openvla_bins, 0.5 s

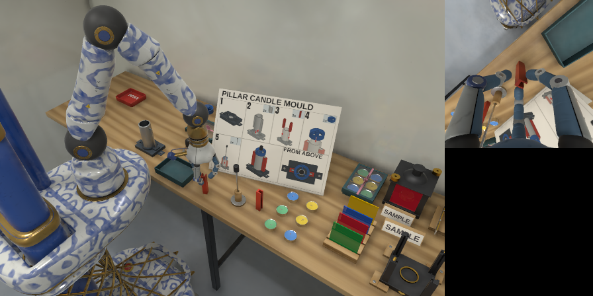R -63 95 1132, 5 76 65, 28 -63 72, 30, tips 0 -23 147, 20 11 147, -20 12 147. Base. Camera 885, -5 -76 -65

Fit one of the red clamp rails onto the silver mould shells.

128 128 128 128 128 128 4 128 135 128 121 124 128 135 124 128 128 128 128
